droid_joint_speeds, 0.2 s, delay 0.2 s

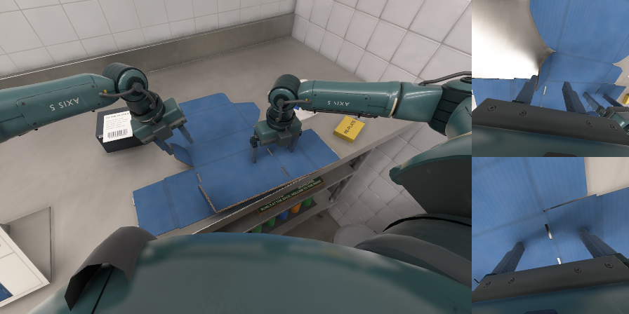R joints 61 60 -79 103 -107 79 -132, 431 -298 15, 1 0 -100, -7 -100 0, 110. L joints 87 9 -102 71 -80 62 -120, 513 -53 80, 1 -29 -96, 1 -96 29, 50. Torso joints 487. Base. Head -24 51. Camera 96 -29 509, 57 -26 -78, -41 -91 0

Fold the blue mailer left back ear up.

[0.00, 0.00, 0.00, -0.01, 0.00, -0.01, -0.01, 0.00, -0.23, 0.52, 0.06, 0.32, 0.01, -0.25, -0.31, 0.54, 0.000, 0.000, 0.000, 0.00, 0.00, 0.00]
